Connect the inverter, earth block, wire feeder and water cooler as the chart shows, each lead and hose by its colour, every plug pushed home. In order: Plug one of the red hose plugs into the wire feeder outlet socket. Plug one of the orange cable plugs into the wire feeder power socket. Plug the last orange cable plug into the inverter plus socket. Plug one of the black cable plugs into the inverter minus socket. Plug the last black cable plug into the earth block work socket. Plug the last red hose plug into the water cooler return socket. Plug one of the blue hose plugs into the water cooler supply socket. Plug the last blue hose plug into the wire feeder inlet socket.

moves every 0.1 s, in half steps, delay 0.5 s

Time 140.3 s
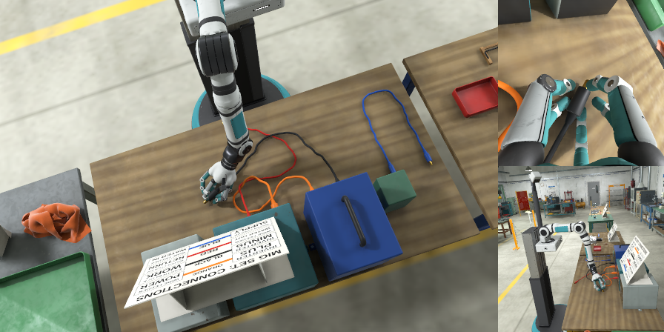C570 R428864352448567447447523581040t500472647i526491647m516522647r485523647l474492647e458722407

Rt500506500i495502500m497495500
Rt500506500i495502500m496495500l499500500
Rt500506500i495502500m496495500
Rt500506499i494502499m496495499
Rt500506499i494502499m496495499
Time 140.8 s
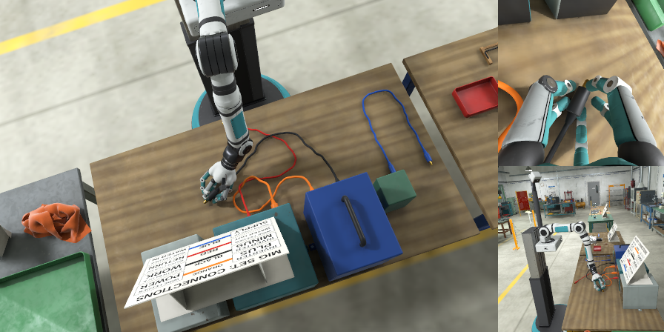C570 R428864352448567447447523581035t500476647i524492647m514520647r485523647l475491646e458723407

Rt500501499i494502499m499499499
Rt500502499i498501499m497496498r501497499l502501499
Rt500508496i492503495m493489493r506490496l510504496
Rt500513493i485505490m488483488r510484491l518507491
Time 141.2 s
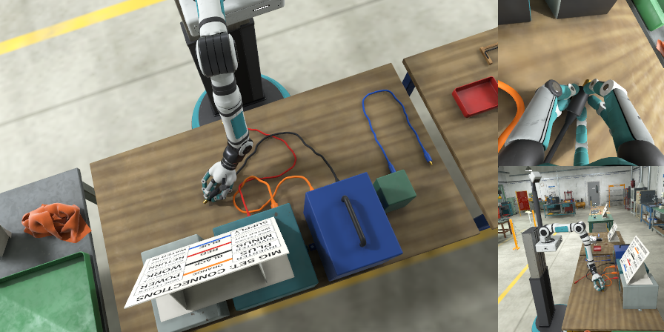C570 R428864352448567447447523581026t500483647i518494647m511515647r485523647l475491646e458723407

Rt500513493r510484491l518507491
Rt500510494i492502495m491488491r507488493l513506493
R499494503i493502496
R499490503r506488494l512507494
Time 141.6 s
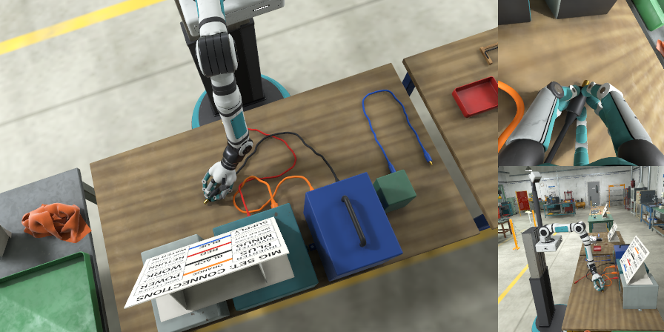C570 R428864352448567447447523581024t500484647i514496646m509514647r485522646l475491646e458723407

R499482503i494501497
R499472503
R498458501
R498446501t500512493i492502495m489487490r507486492l514508492
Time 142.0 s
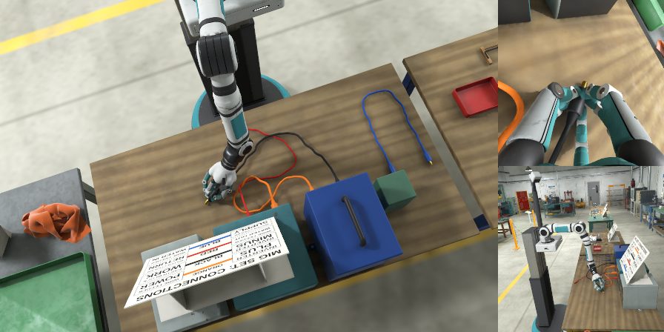C570 R428864352448567447447523581019t500486646i511497644m509512646r487520645l477491645e458723407

R499440503t500513492i490502494m488486488r508484491l516509491
R499440503t500514491i489503493m487484487r509483490l518510489
R498444501
R498452501r508482490
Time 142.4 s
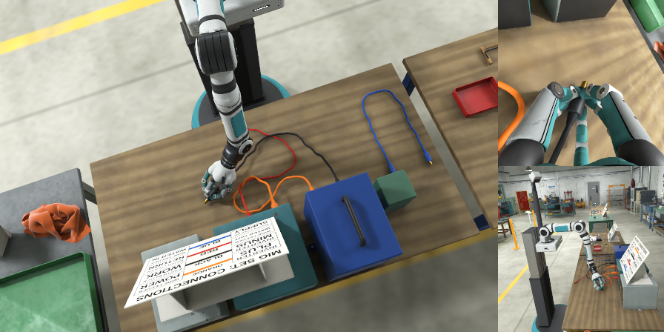C570 R428860352448567447446523581019t500486646i511497644m509511646r487520645l477491646e458717408

R498466501
hold
hold
R500498500i490502494m487484487l517511490
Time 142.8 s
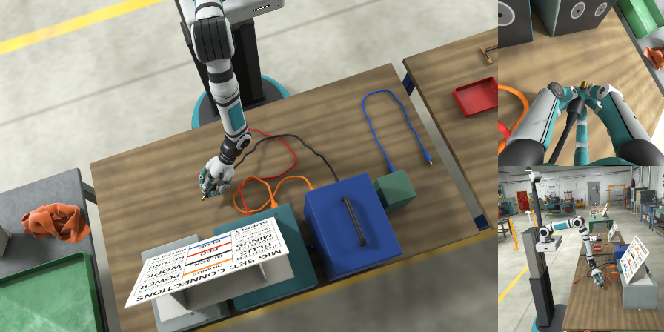C570 R428847352448567446446523581019t500486646i511497644m508511646r487520645l477491645e457705411

hold
R510496505500498500500
R534498510500494500500
R560498516498488501500
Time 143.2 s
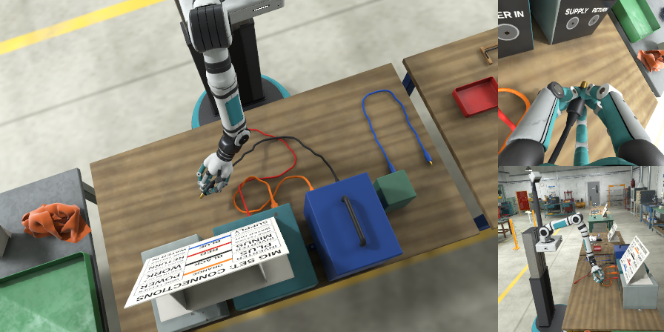C570 R428842352448567447446523581019t500486645i511497644m508511646r487520645l477491645e457702412

R579498521496484501500t499514492i491502495r508481489l518511489
R589498524496482501500
R593498524496482500500
R597498524496480500500
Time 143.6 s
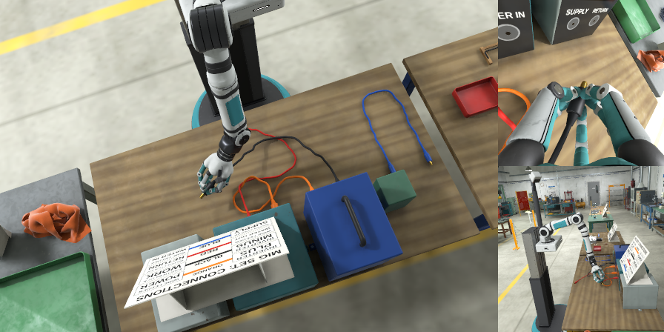C570 R430842352449567446446523581019t500486645i510497644m508511646r487520645l477492645e459701412

R599500524498480501500
R599500524498480501500t499514492i492501496r508480489l518512489
R597498523496480500500
R597498524496480500500
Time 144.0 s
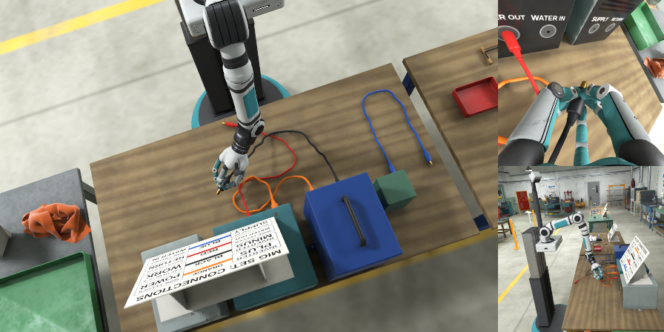C570 R448842357455565439436524573019t500486646i510497644m508511646r487520645l477492645e472701415

R597498524496480500500
R597498524496480500500
R597498523498480501500
R597498523498480501500t499514491i493501496m486485487l519512488
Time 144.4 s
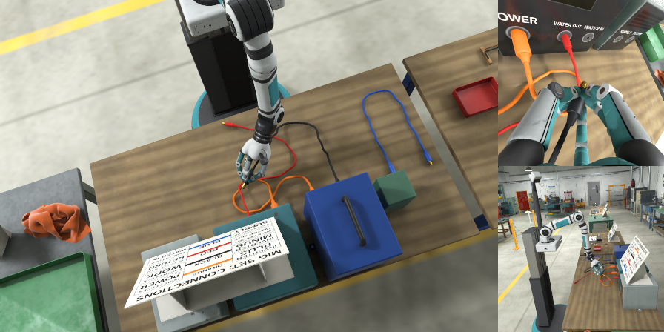C570 R470842362464563431426526562019t500486646i510497644m508511646r487520645l477492645e486702421

R597498524496480500500
R597498524496480500500
R597496523496480501500t499514491i494501497
R597496523498480501500
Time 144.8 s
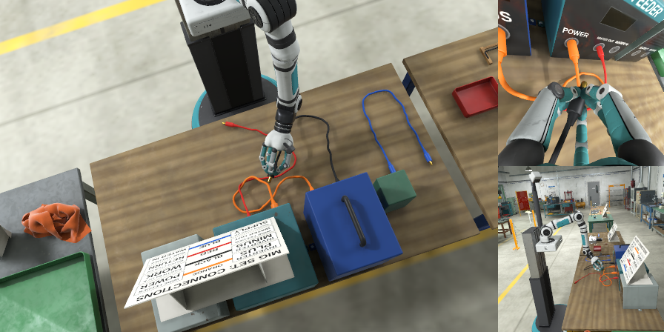C570 R492842367475560424417527549019t500486646i510497644m508511646r487520645l477492645e499703429

R597498524497480499500
R597498524496480500500t499514492i495500498r507479489
R597498523496478501500
R599496522497478499500
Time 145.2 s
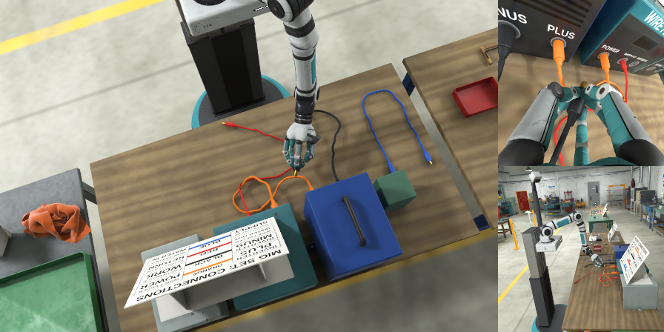C570 R514842372486558420411527536019t500486645i510497644m508511646r487520645l477492645e509706437

R597498523497480499500
R597498523496480500500
R599498522496480501500
R596502514496480501500
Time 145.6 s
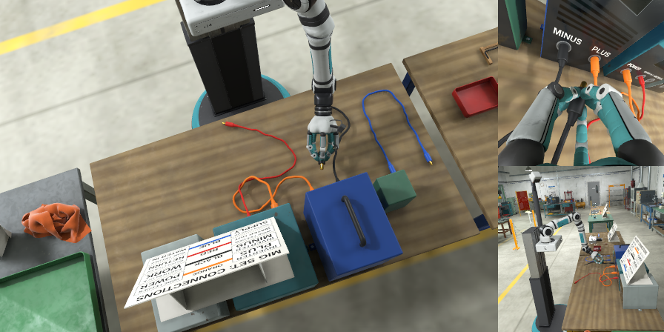C570 R536842377497555417406527521019t500486645i510497644m508511646r487520645l477492645e517709446

R589508498497480499500
R572518481497482499500
R548526462497484499500
R524528452497488499500t499514491i496501498r506479488l518513488
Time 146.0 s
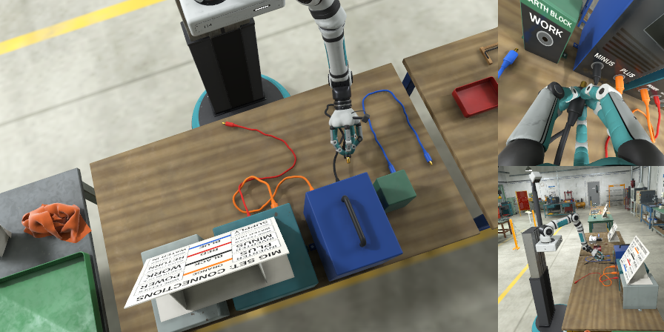C570 R558842381510553416404527506019t500486646i510496644m508511646r487520645l478492645e522713453

R511524455
R505516468500496500500t499514491
R501506485t499514492m486486488l517512489
hold
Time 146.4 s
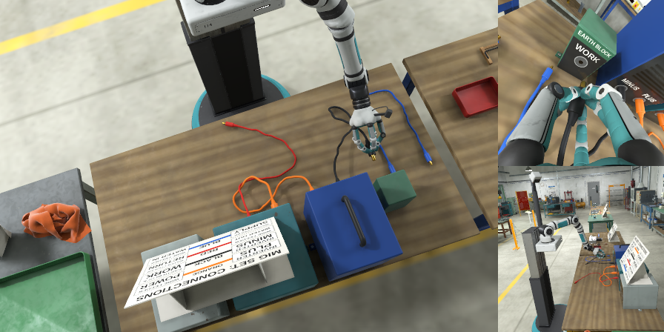C570 R577845380521551417404526492019t500486646i510496644m508511646r487520645l478492645e524722453

hold
Rt499514492r505478489
R496498501t499514492
Rt499514492
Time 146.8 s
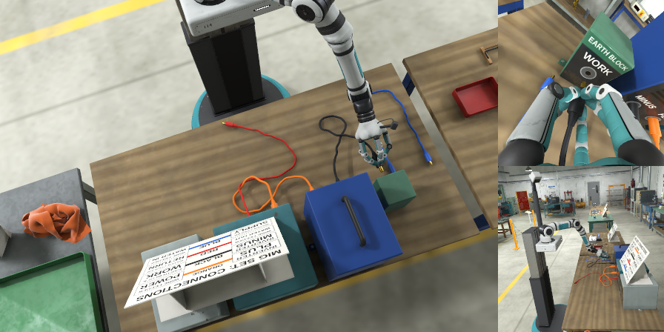C570 R581850371525551417404526487019t500487645i510497644m508511646r487520645l478492645e522729449

R496498501t499514491r505478488
R496496501t499514491
Rt499514492l517513489
Rt499514492
Rt499514492i497501498
R497496499499502498500t499514492
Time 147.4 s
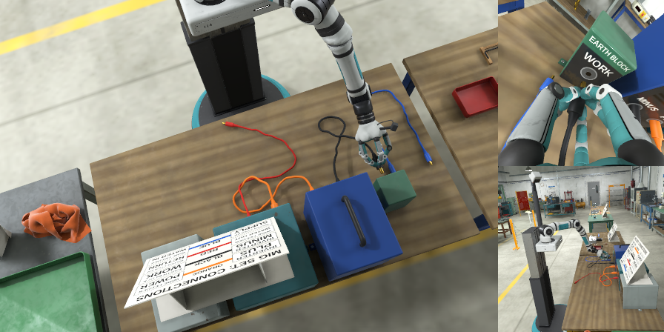C570 R580850371525551418404526487019t500487645i510497644m508512646r487520645l477492645e522729449

R499496492497504499500t499514492
R502496489497506499500t498514492
R503496486495506498500t498514492
R502496489t498514492
R500496489499504498500t498514492
R500496489500502500500t498514492
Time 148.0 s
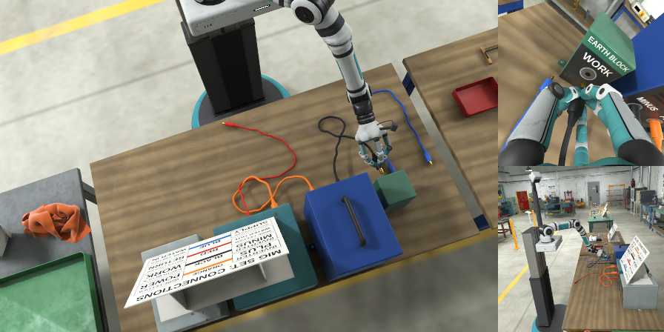C570 R580850370524550417404527488019t500487646i510497644m508512646r487520645l477492645e522730449

R501498491t498514492
R499498492t498514492
R500496494t498514492
R502496493t498514492
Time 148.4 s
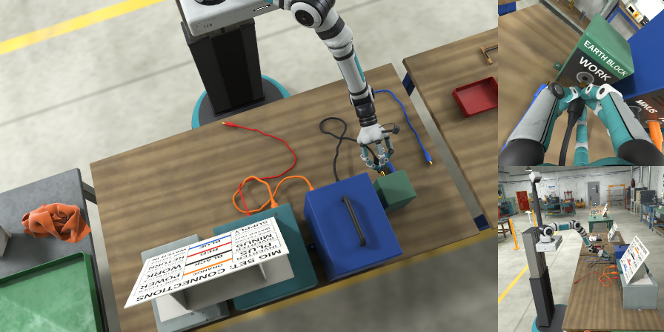C570 R581850367522548415404528491019t500487646i510497644m508512646r487520645l477492645e522732449

R502496493t498514492
R499496492t498514492
R500496489t498514492
R501496487t498514492i497501499
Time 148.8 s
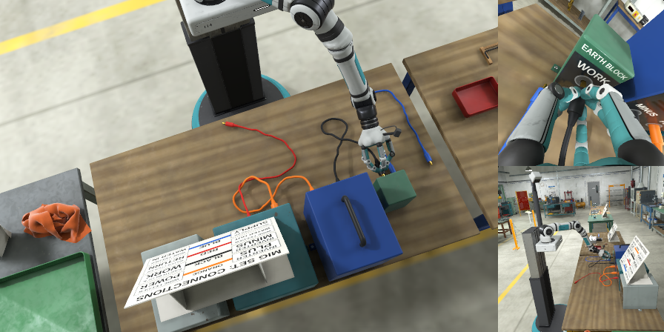C570 R582850365522548415404527490019t500487646i510497644m508512646r487520645l477492645e521733448

R501496485t498513492
R500496483t498513492
R502496482t498513492
R501496480t498513492
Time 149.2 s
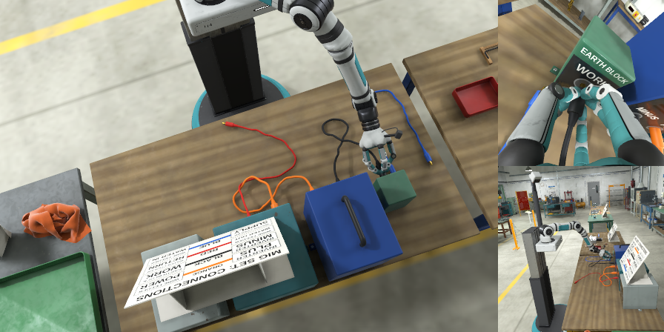C570 R583850363522548415404527490019t500487646i510497644m508512646r487521645l477492645e521735447

R503496480t498513492
R502496482t498513492
Rt500512493i486504490m489482487r511483490l518506491
R500496489
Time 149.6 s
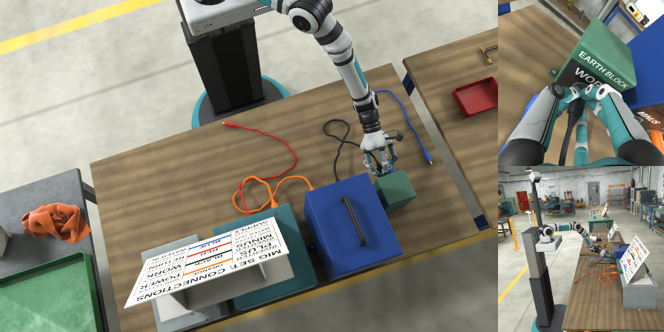C570 R583850361522548415404527490019t500487645i510497644m507512646r486521645l477493645e520736446

R497496497
R495496504
R494496507i488503492m489484488l518508490
R494496507
R494496507
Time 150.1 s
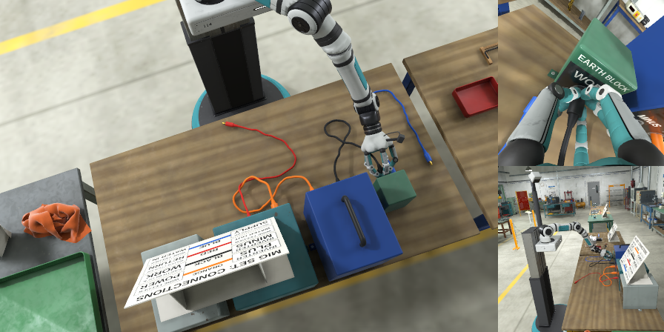C570 R584850360522548415404527490018t500488645i509498643m507512646r486521645l477492645e520737446

hold
Rr509482490l518509490
hold
Rt500507496i494502496m493492494r505490495l511505495
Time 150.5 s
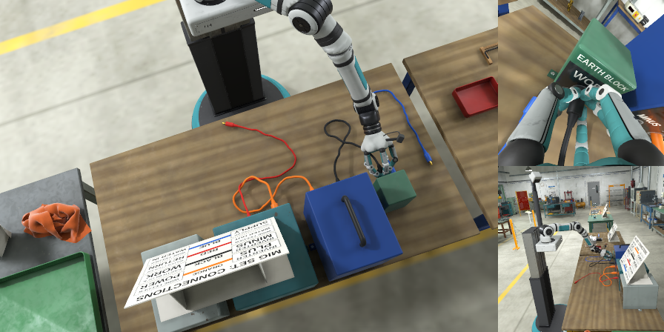C570 R583850360522548415404527490018t500487645i509497643m507511646r487521645l477491645e520736446

R495498508t500501500i499500500m499499500r501499500l501500500
R494498513t500499500i501500500m500501500r500501500l500500499
R493496520i501500500m500501500l500500499
R490494530t500499499i501500499m500501499r499500499l500500499
R487490539i501499499m501501499l499500499
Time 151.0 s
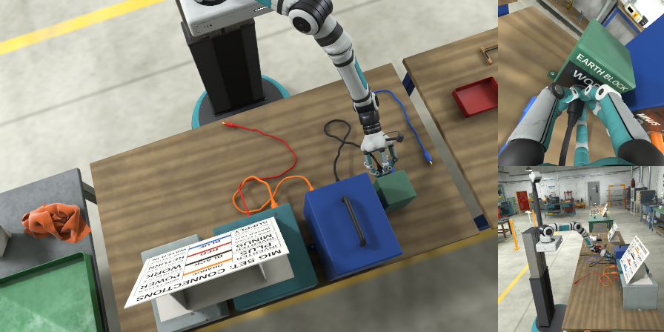C570 R583850360522547415404527490018t500487645i508497643m507510645r487521646l477491646e520736446

R486482548t500496500i504498500m503503500r497502499l496500500
R485470555t500488501i513496502m507510500r494506500l491499500
R483458556t500487501i515495503m508510501r493506501l491498501
R484448558t500490501i513496503r495504501l494499501
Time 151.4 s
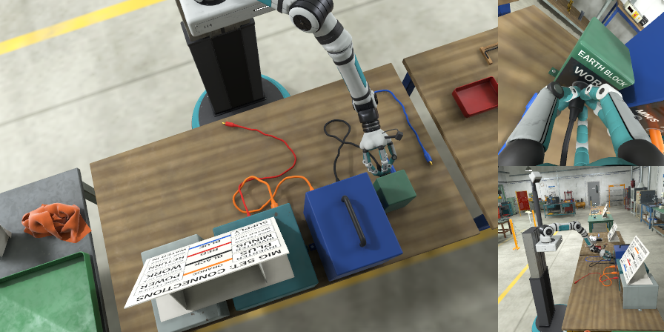C570 R582849364522548415404527490022t500486645i510497643m508512646r486524646l475490646e521734447

R484448553m503505501r498501501l498500501
R488452546i504499501r500499500l501500500
R489462532r501498500l502501500
R494480517l503501500
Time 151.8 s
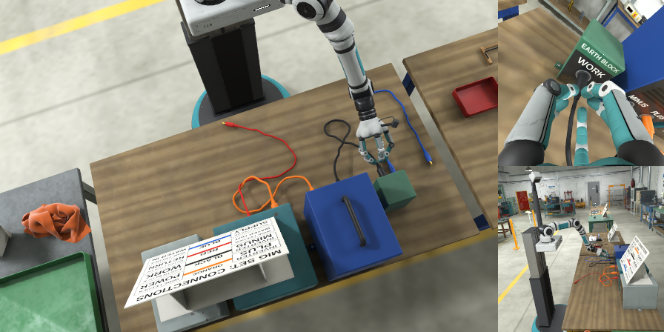C570 R579844375522548415404527490038t500476646i519494644m513519646r482528646l469489646e523723452

Rr502497500l503501500
Rl503501500
Rm501500500r502497500l503501500
R498488501l503501500
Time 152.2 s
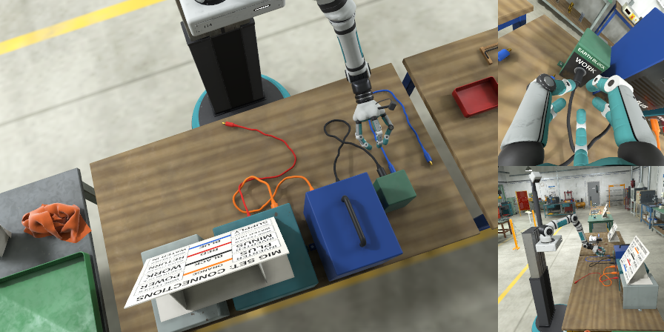C570 R577834385522548415404527490045t500472646i526491646m516523647r480528647l467489646e524711457

R496468501r501498500
R496450501
R498436501
R498430501
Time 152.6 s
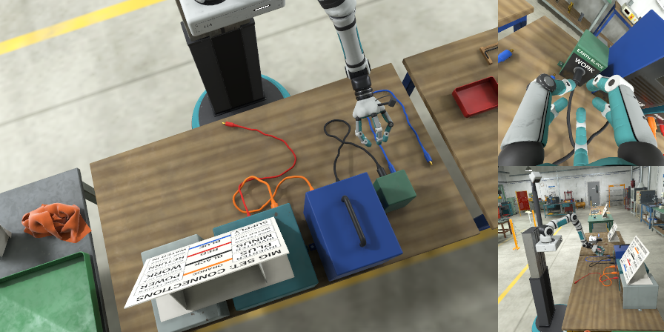C570 R577834385522548415404527491043t500472646i527491646m517523647r482525647l470490646e524711457

R496430501
R496436501
R498444501
R498460501
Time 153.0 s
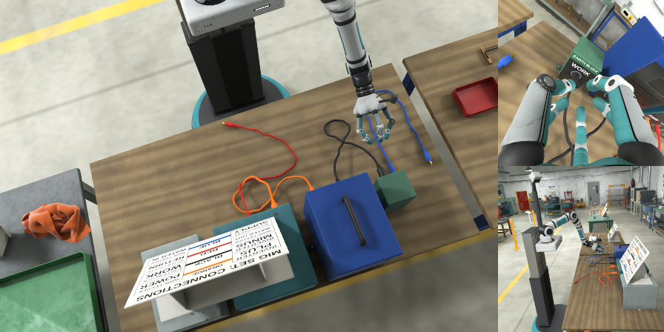C570 R577824385522548415404527490042t500472646i527491646m517523647r483524647l472491646e522703458

R496480501
hold
hold
R498496501
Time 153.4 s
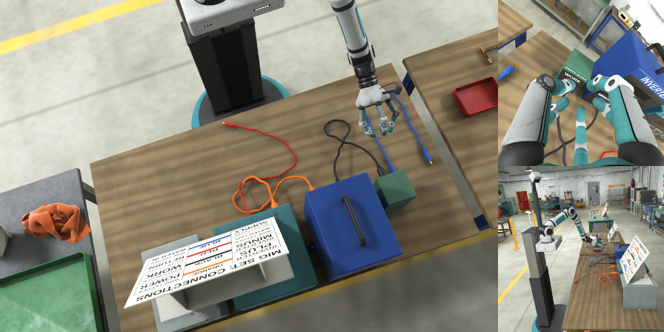C570 R577811385522548415404527490042t500472646i527491646m517523647r483524647l472491646e518691460

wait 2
R498496501
hold
R499496503
hold
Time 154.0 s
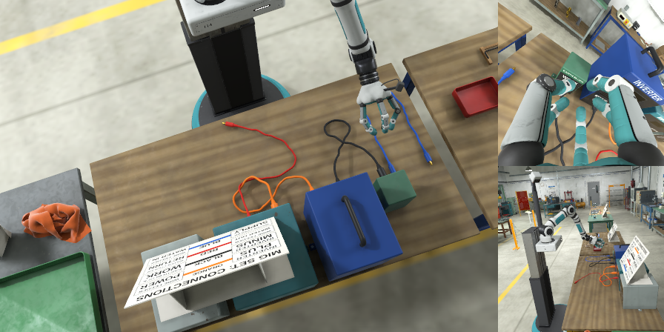C570 R577808385522548415404527491042t500472646i527491646m517523647r483524647l472491646e517690461

hold
R496500501
R496508501e502514499
R498522501e500528500
R498534501e500540500
R496544501e502548499
R496552501e506554498
R496548501e506552498
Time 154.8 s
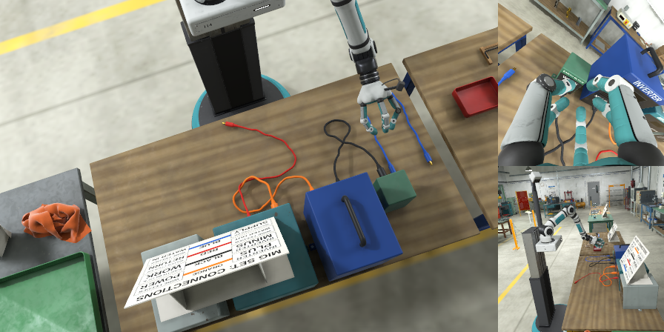C570 R577809385522548415404527491042t500472646i527491646m517523647r483524647l472491646e517690461

R498540501e502544499
R496536501e500542500
R496538501e500544500
R498540501e503546501
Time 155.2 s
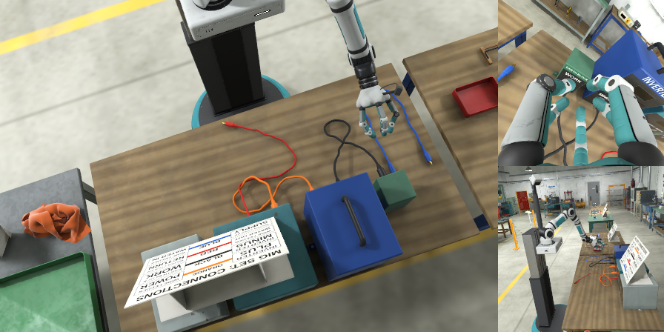C570 R577818385522548415404527491042t500472646i527491646m517523647r483524647l472491646e518700461

R499540503e503544501
R497538503e503542501
R496534501e500540500
R498534501e500542500
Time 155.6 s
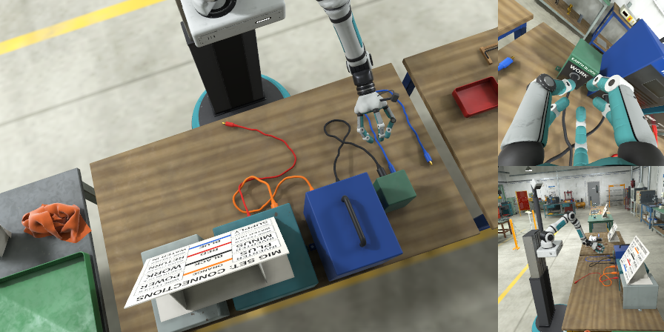C570 R577828385522548415404527491042t500472646i527491646m517523647r483524647l472491646e518710460

R498536501e500542500
R498530501e499536503
R496516501e497524503
hold
